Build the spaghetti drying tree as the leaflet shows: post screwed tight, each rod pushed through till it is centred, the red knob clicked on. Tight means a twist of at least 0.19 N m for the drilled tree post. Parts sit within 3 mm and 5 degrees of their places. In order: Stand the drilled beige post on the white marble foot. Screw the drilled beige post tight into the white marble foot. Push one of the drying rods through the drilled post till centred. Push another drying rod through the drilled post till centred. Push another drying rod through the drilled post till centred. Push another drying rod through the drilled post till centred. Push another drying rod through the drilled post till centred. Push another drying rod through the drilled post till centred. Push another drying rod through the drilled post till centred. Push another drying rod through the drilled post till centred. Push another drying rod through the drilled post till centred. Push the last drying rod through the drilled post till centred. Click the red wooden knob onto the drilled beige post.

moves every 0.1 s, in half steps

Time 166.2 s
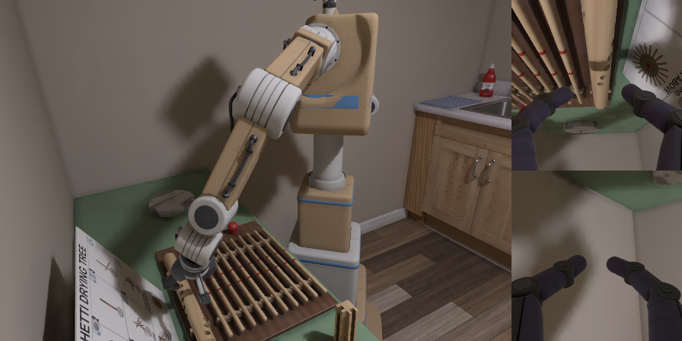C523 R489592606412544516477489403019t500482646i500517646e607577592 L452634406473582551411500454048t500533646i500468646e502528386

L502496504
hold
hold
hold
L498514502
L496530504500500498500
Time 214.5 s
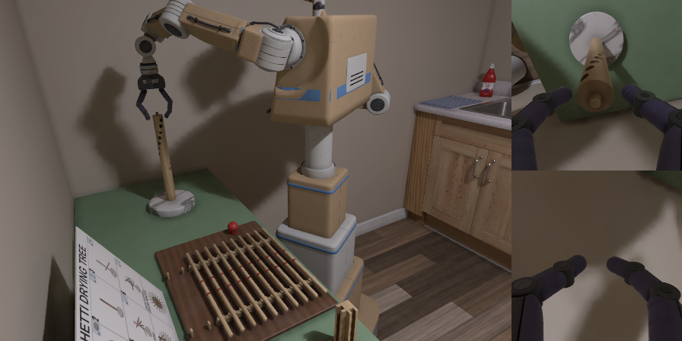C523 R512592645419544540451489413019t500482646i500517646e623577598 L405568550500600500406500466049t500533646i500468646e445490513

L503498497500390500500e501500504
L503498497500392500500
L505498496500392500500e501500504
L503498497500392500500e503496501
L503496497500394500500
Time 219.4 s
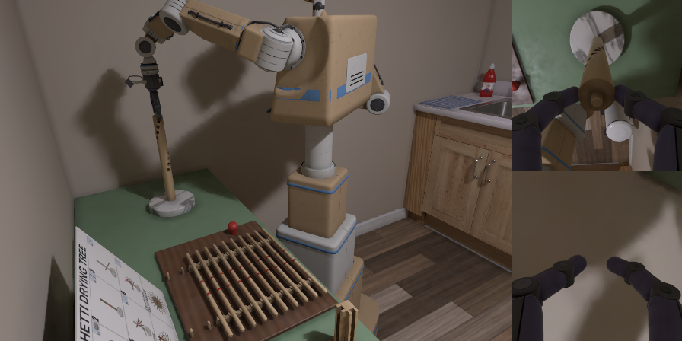C523 R512592645419544540451489413019t500482646i500517646e623577598 L406568550500600500468500595029t500523645i500478646e446487512

L501498496500610500500e501502504
L501496496501608502500e499506503
L501496497500608500500
L501496497500608500500e503496503
L501496497500604500500
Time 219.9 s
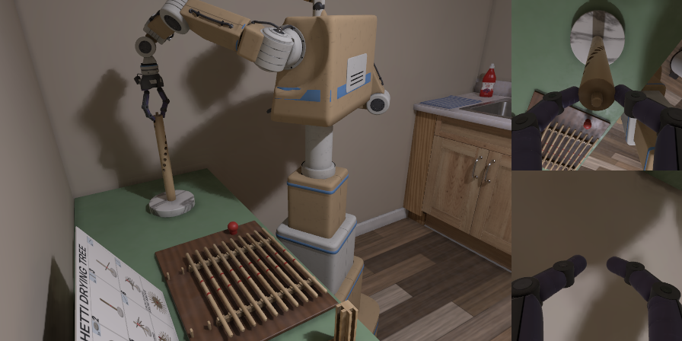C523 R512592645419544540451489413019t500482646i500517646e623577598 L406568550500600499561501579029t500523645i500478646e446486512

L501496497502568499500
L501496497
L501496497500504500500
hold
hold
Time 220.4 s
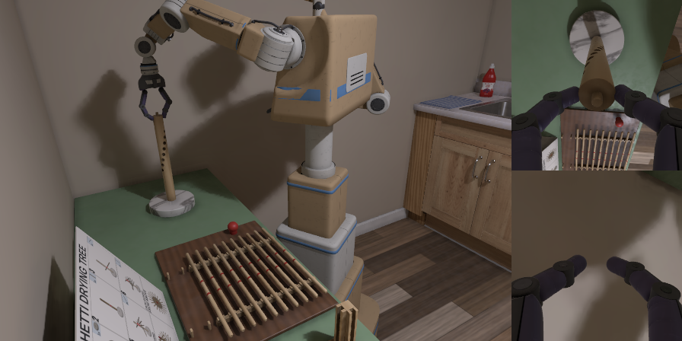C523 R512592645419544540451489413019t500482646i500517646e623576598 L405568550500600500582500557029t500523645i500478646e447485512

Lt500482493i500528488
Lt500494498i500510497
Lt500501500i500499500
Lt500503500i500497500
Lt500504500i500495500
Lt500507500i500491500
Lt500507500
Lt500504500
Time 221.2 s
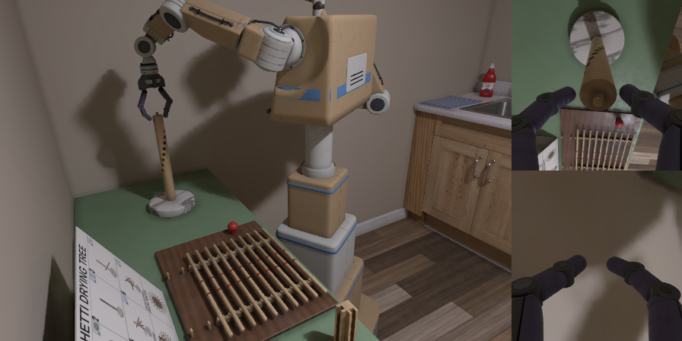C523 R512592645419544540451489413019t500482646i500517646e623576598 L405568550500600500582500557045t500532645i500470646e447485512

L504498499500492500500
L504498499500456500500
L502498499500416500500
L501498497500394500500
L503498497500388500500
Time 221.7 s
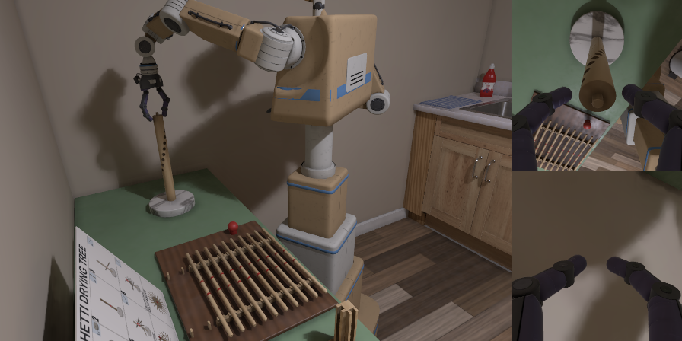C523 R512592645419544540451489413019t500482646i500517646e623576598 L405568550500600500545500589049t500533645i500468646e446488513

L503498497500388500500
L503498497498390501500i500500501e500512506
L504498499498390501500
L506498498500388500500e501500504
L504498499500390500500
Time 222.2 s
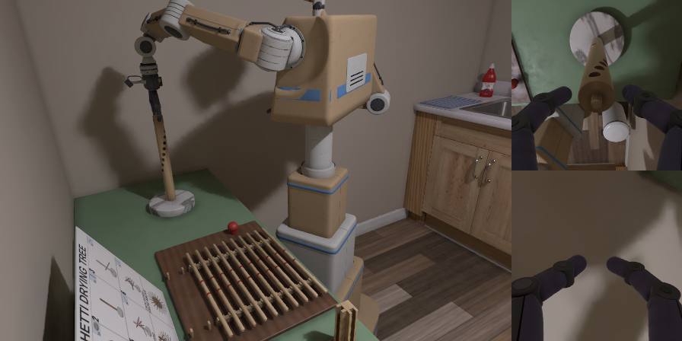C523 R512592645419544540451489413019t500482646i500517646e623577598 L405568550500600500448500585049t500533645i500467647e445490513

L503496497500390500500e501500504
L504498499500390500500e502500506
L503498497500390500500e501500504
L503498497500390500500e501502504
L503496497500390500500e501500504
